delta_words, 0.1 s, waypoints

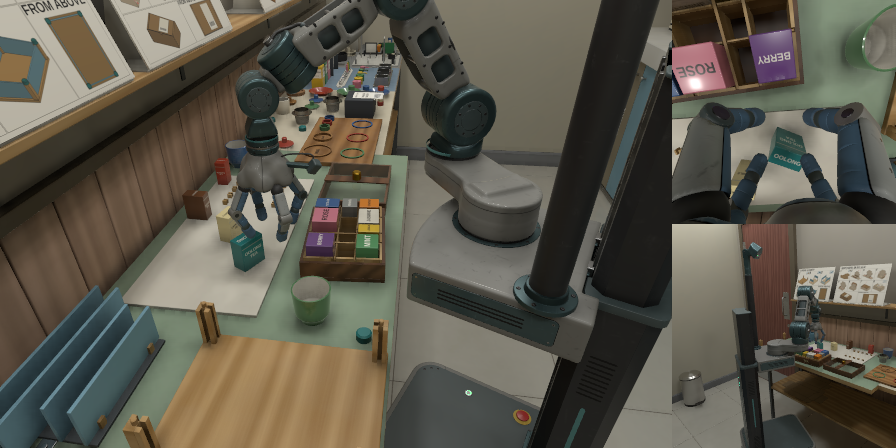R -143 488 778, -1 100 0, -85 -1 -53, 70, tips 0 -45 158, 45 0 157, 0 45 158, -45 0 158. Base. Camera 600, -1 54 84, 100 2 0

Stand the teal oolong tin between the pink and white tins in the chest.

R left 56 down 10 away 6 ccw 20 open 1t500500500i500500500m500500500r500500500 B500500500
